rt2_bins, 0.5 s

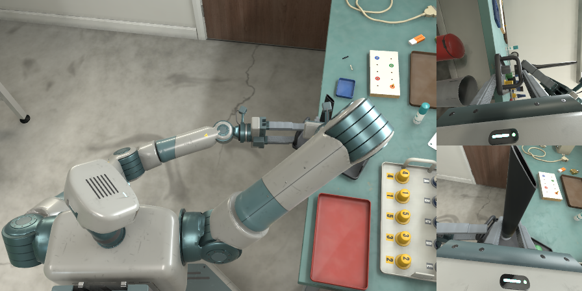R 510 -566 982, 69 -13 -71, -19 -98 0, 35. L 501 -493 928, -4 -100 -5, 1 -5 100, 71. Camera -264 -326 2213, 49 7 -87, 0 -100 -8

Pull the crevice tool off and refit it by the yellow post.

0 82 117 127 128 128 128 205 128 128 128 128 128 128 133
